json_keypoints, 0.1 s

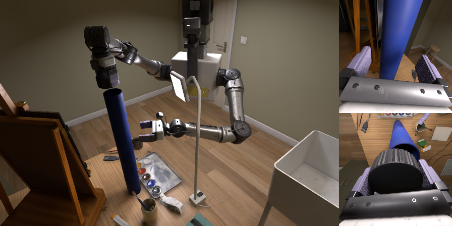R 621 -232 712, -1 0 -100, 41 91 0, 87. L 586 -125 436, 41 -91 -2, -91 -41 1, 94. Camera 1246 288 1032, -78 -31 -54, -34 94 -4
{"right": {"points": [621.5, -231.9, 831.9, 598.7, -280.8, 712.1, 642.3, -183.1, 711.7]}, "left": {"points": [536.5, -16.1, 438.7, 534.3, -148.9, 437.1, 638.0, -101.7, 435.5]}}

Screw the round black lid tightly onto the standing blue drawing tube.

{"right": {"points": [627.5, -216.4, 820.7, 609.2, -261.4, 700.7, 646.2, -171.8, 700.6]}, "left": {"points": [544.0, -22.4, 437.7, 540.3, -155.2, 438.1, 644.6, -109.1, 438.2]}}
